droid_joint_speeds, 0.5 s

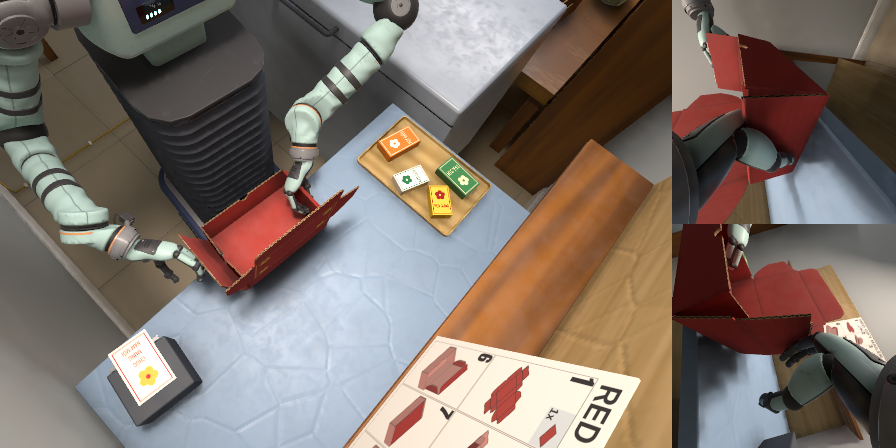R joints -8 24 6 117 74 -46 -53, 437 -280 95, 64 2 -77, 54 70 47, 51, tips 13 8 104, 18 71 105, 4 71 105. L joints 67 39 -102 106 3 -50 59, 442 28 21, 61 8 -78, -19 98 -5, 3, tips 8 -33 104, 16 -48 104, 4 -51 103. Torso joints 266. Base. Camera 727 -235 903, -22 30 -93, 65 75 9

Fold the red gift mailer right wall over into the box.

[0.25, 0.09, -0.32, 0.15, -0.19, -0.40, 0.11, 0.36, 0.000, 0.000, 0.000, 0.000, 0.000, 0.000, 0.000, 0.000, 0.000, 0.00, 0.00, 0.00, 0.00, 0.00, 0.00, 0.00, 1.00, 0.000, 0.000, 0.000, 0.000, 0.000, 0.000, 0.000, 0.000, 0.000, -0.001, 0.000, 0.000, 0.000]
